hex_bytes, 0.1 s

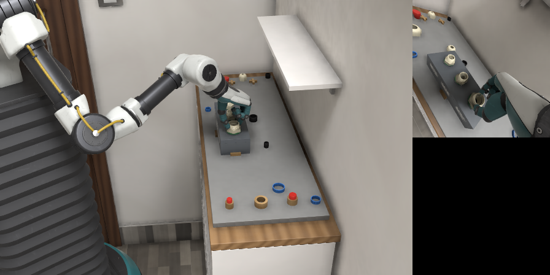R 53 702 1167, 0 100 0, 88 0 48, 14, tips 14 27 124, 15 68 125, 7 44 71, -10 40 63, -21 39 57. Base. Camera 796, -2 54 84, 100 3 0

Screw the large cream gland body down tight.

7FD803801800807A96FF08008008008008008008008008008018007EC800800800800800800
